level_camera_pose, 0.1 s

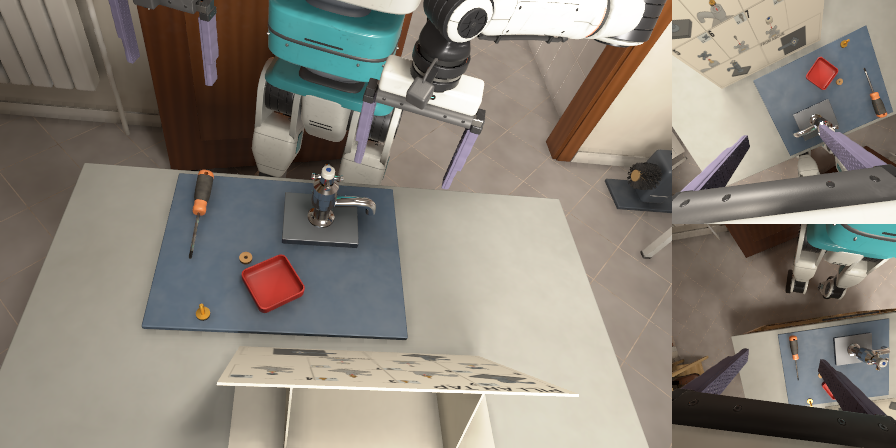R -209 522 696, 0 100 0, 96 0 -28, 128. L 171 534 523, 0 100 0, -96 0 28, 128. Base. Camera 811, 10 79 60, 99 -12 0
R448630424500600500596500472128 L543633381500600500404500528128 B500500500

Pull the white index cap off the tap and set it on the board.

R448631424501600500596499471128 L542634381500600500404500527128
